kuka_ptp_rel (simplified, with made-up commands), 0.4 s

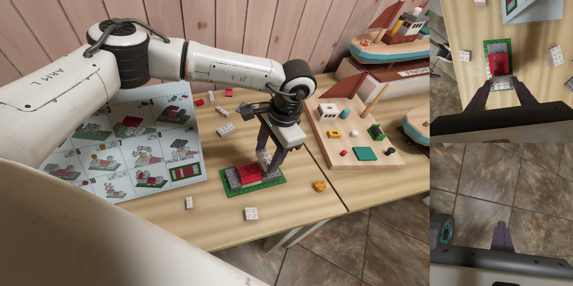R joints -16 9 10 28 -86 -3 -99, 73 -423 333, 19 -27 -94, -5 -96 26, 0. L joints 85 14 -99 80 -93 80 -159, 490 34 824, 0 1 -100, 72 70 1, 63. Torso joints 343. Base. Head 25 52. Camera 138 32 1305, 56 26 -79, 42 -91 0

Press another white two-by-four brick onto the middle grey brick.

L: PTP_REL {A1 -0.33, A2 -0.12, A3 -0.07, A4 0.01, A5 0.11, A6 -0.19, A7 -2.41}
L: GRIP(52.8)
